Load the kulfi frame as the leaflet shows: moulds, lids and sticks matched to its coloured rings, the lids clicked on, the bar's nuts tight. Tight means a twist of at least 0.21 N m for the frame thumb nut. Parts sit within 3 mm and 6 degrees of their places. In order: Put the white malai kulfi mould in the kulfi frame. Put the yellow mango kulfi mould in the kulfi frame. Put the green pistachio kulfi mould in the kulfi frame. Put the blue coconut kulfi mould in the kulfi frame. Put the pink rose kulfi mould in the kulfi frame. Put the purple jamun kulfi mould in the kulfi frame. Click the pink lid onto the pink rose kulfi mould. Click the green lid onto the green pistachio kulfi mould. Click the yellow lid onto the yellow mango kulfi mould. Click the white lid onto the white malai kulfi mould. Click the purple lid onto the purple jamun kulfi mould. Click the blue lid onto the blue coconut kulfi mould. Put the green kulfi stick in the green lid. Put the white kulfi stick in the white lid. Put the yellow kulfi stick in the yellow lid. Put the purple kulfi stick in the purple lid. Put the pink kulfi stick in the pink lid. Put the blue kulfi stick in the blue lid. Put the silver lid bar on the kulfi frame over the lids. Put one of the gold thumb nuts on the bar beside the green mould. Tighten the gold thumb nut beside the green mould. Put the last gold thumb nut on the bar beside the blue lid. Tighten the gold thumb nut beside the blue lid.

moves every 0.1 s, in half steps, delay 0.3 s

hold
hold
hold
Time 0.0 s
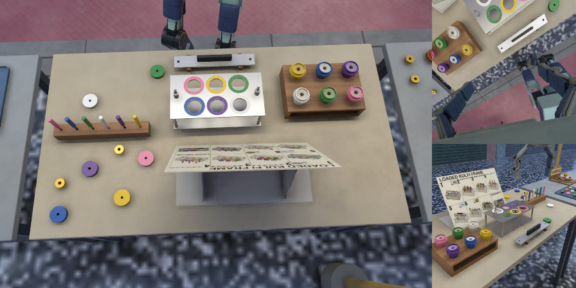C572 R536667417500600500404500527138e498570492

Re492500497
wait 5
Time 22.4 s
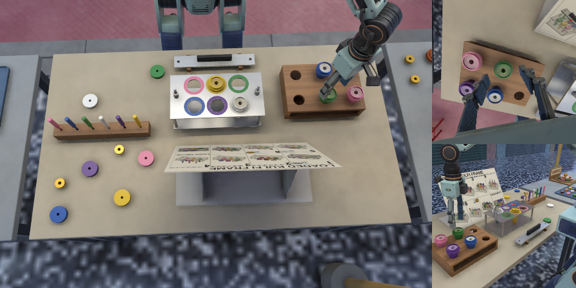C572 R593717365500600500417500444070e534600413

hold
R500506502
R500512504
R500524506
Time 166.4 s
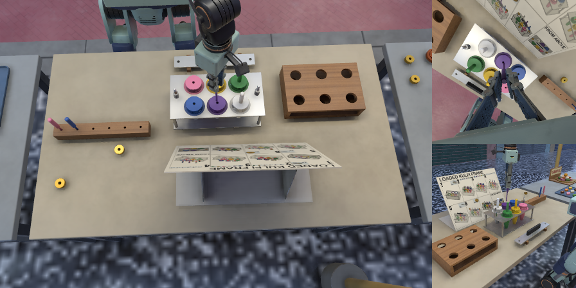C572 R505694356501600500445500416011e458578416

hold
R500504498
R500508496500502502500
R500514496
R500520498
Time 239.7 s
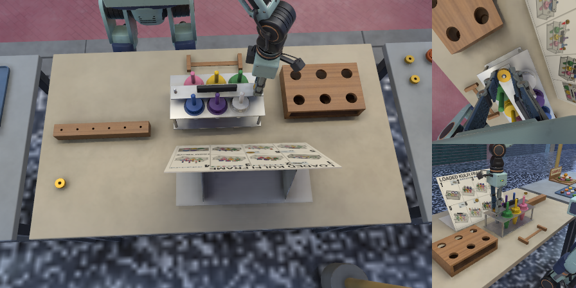C572 R536717367500600500472500404028e477592404

R500500500498606500500
R500500500500602500500
R500500500500606500500
R498500500500606502500
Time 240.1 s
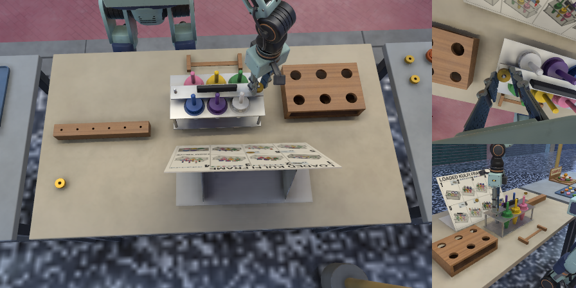C572 R536717367500600500408500461028e483591410

R498500500500604502500
R498500500500606502500
R498500500500606502500
R498500502500604502500
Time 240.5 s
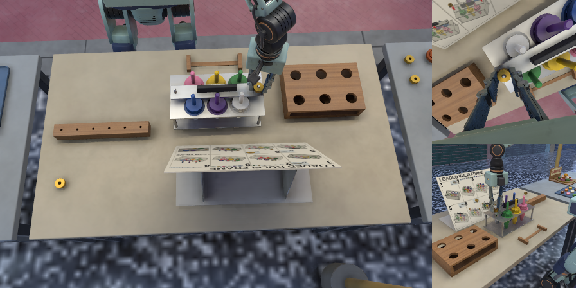C572 R536717367500600500405500530028e486591414

R498500502500604502500
R498500502500606502500
R498500502500606502500
R498500502500600502500
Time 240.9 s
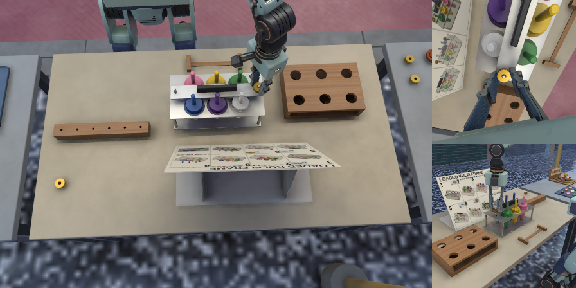C572 R536717367501600500455500589028e491591419

R500500502500564502500
R502500500500524500500
hold
hold
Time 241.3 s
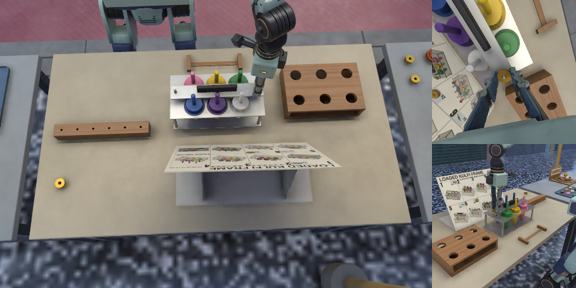C572 R536717367500600499525501597029e496593424

hold
R500500500500528500500
R500500500500552500500
R500500502500540500500
hold
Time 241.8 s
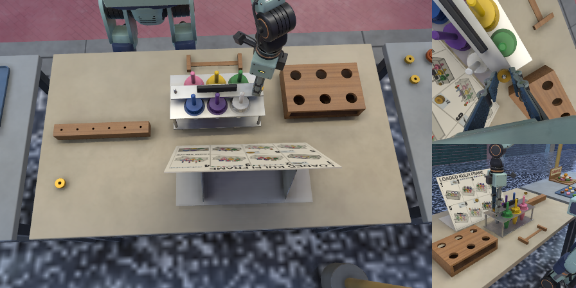C572 R536717367500600499530501595028e497593425

hold
R500500500502502500514
R500500500502502500511
hold
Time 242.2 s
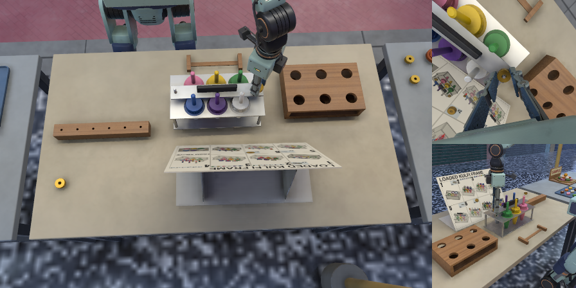C572 R536717367500600499552501586029e498594427

hold
hold
hold
R500486500
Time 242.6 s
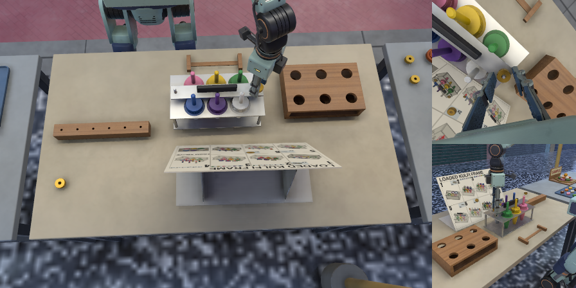C572 R536717367500600500552500585040e498594426

R500468500
R500442500
R498424498500498500500
R491428485500494500500
R482446469500486502507
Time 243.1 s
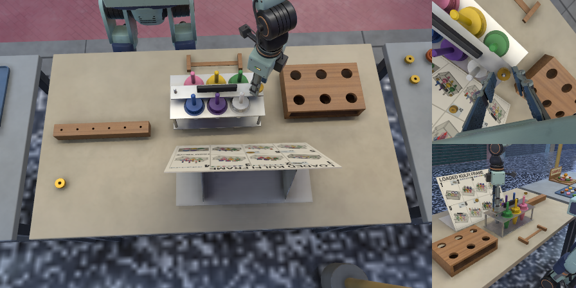C572 R536713367500600500553500585040e497592427

R465474443500476502500
R452500422500466500500
R443514412500462500500
R443518416500462500500
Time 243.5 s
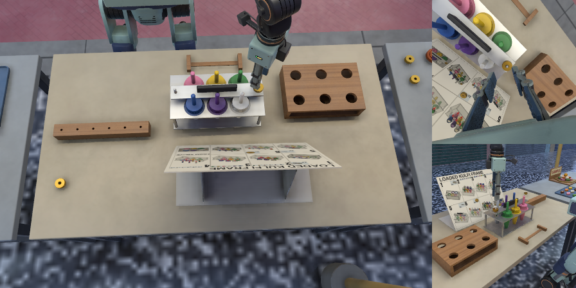C572 R534699363500600500548500588040e491588429

R436520433500462500500
R430520449500464498500
R423518464498466498500
R417520470498468500500
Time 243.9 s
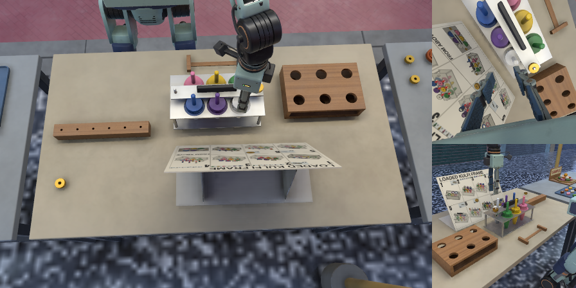C572 R523700346499600500522500598047e488591417

R418522476500468500500
R418522474500468500500
R418520474500466500500
R418520474500466500500
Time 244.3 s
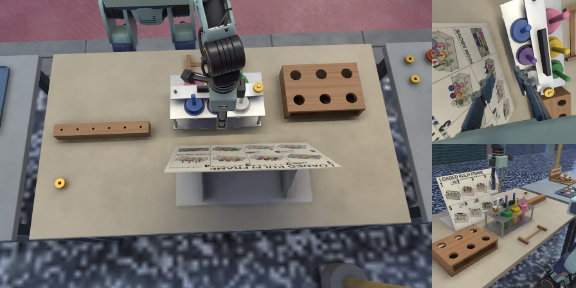C572 R504705336500600500493500600047e479591408

R418520474498468500500
R418522474498468500500
R418520474500468500500
R418520472500468500500
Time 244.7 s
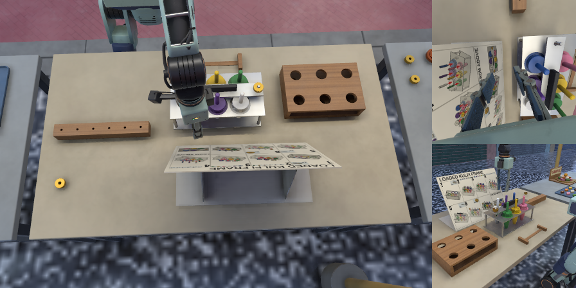C572 R488709331500600500471500596047e473591403

R418522472500468500500
R420522474500468502500
R420520474498468502500
R418520474498466500500
